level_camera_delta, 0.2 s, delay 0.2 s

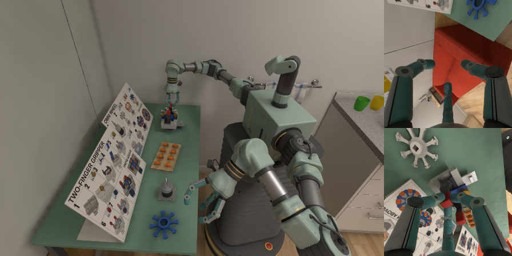R -114 757 1184, -7 99 -10, 45 -6 -89, 14, tips 0 -16 146, 11 6 145, -15 8 146. L 34 611 369, -63 70 -33, 43 67 61, 59, tips 0 38 146, 32 -19 147, -32 -19 147. Base. Camera 1711, 2 62 78, 100 -3 0

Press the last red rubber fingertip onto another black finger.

R500499500500500500504t500497500i502502500m497501500 L500500500500500500501t500500500i500500500m500500500 B500500500
